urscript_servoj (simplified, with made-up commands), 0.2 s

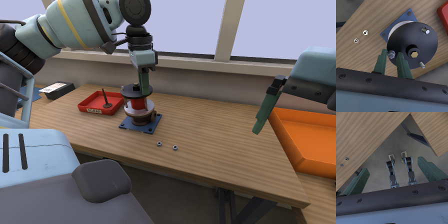R joints 153 9 -84 87 120 -101 82, 432 17 207, 0 0 -100, 0 -100 0, 110. L joints 0 112 57 108 114 -104 -165, 426 401 164, 0 1 -100, 36 93 1, 22. Torso joints 321. Camera 202 63 358, 57 58 -58, 71 -70 0
right: servoj([2.6642, 0.1600, -1.4736, 1.5200, 2.0857, -1.7601, 1.4358])
right: rq_move(0)
left: servoj([-0.0071, 1.9515, 0.9863, 1.8775, 1.9894, -1.8165, -2.8740])
left: rq_move(203)
set_torso([0.321])

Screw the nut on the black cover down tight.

right: servoj([2.6664, 0.1597, -1.4726, 1.5189, 2.0867, -1.7615, 1.4359])
left: servoj([0.0181, 1.9524, 0.9604, 1.8782, 1.9971, -1.8060, -2.5521])
set_torso([0.320])
